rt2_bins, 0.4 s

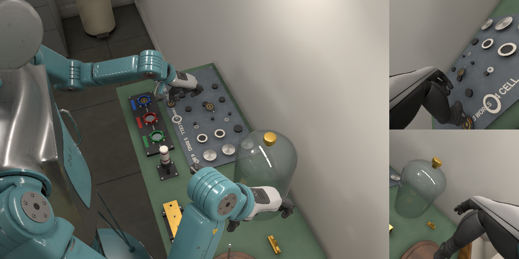R 478 -284 218, 0 0 -100, 100 0 0, 96, tips 15 -12 123, 21 106 124, 4 106 125. L 490 269 41, -3 18 -98, -100 0 3, 22, tips 17 -21 107, 16 -73 108, 7 -44 74. Base. Camera 261 -584 955, 18 61 -77, 94 -33 -4

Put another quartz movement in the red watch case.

0 128 128 128 128 128 128 0 128 128 128 128 128 128 128 128 128 178 102 122 141 130 129 195 128 128 128 128 128 128 128 128 128 128 128 128
